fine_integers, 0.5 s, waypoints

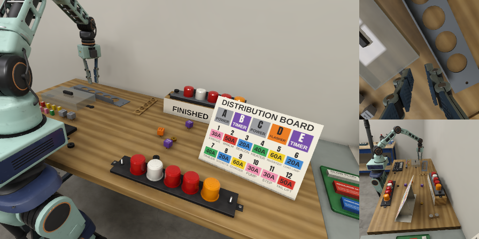R 581 215 135, -1 -1 -100, 92 -38 -1, 24. Base. Camera -302 -611 558, 82 29 -49, 37 -93 8
58138,21507,13487,26136,17422,-286,2384,0,0,0

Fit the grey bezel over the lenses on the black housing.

62861,30229,8815,23789,20518,-198,2384,-3,-15,0
